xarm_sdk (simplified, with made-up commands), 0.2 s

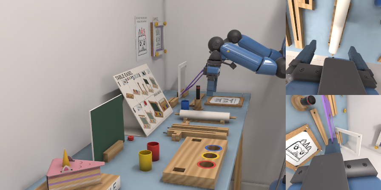R 598 -55 229, 64 -16 -75, 75 -5 66, 2. L 526 272 154, 8 1 -100, 0 -100 -1, 94. Base. Camera 278 1886 505, 34 -91 -22, -94 -34 -3
right.set_servo_cartesian([598.1, -55.4, 229.2, 138.7, 4.9, 81.6])
right.set_gripper_position(16)
left.set_servo_cartesian([525.8, 271.9, 154.3, -179.4, -4.5, -0.2])
left.set_gripper_position(850)
base.move(0.0, 0.0, 0.0)

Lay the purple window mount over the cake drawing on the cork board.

right.set_servo_cartesian([568.2, -67.7, 209.6, 127.4, 4.3, 79.4])
right.set_gripper_position(0)
left.set_servo_cartesian([525.5, 271.7, 154.6, -179.3, -4.6, -0.2])
base.move(0.2, 0.0, 0.0)
